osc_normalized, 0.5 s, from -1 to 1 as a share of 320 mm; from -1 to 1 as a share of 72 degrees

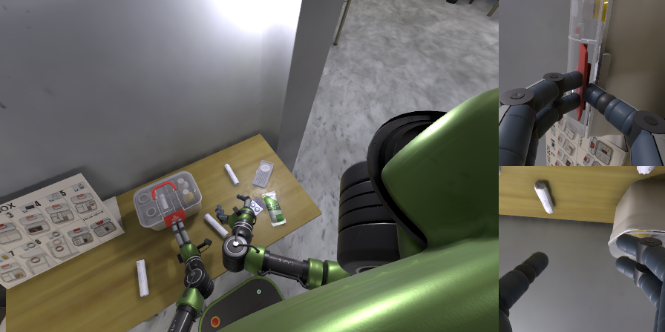R 417 -150 172, 82 -3 -58, -7 99 -14, 63, tips 0 -41 146, 12 40 147, -12 40 147. L 468 48 118, 99 -3 12, 12 -1 -99, 0, tips 0 9 145, 12 -7 147, -12 -7 147. Base. Camera 91 -36 947, 47 -28 -84, -51 -86 0

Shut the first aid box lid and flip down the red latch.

[0.000, 0.000, 0.000, 0.000, 0.000, 0.000, -0.01, 0.000, 0.000, 0.000, 0.000, 0.000, 0.000, 0.000, 0.000, 0.000, -0.001, 0.000, -0.009, 0.003, -0.009, 0.000, 1.00, 0.000, 0.000, 0.000, 0.000, 0.000, 0.000, 0.000, 0.000, 0.000, 0.000, 0.000, 0.000]
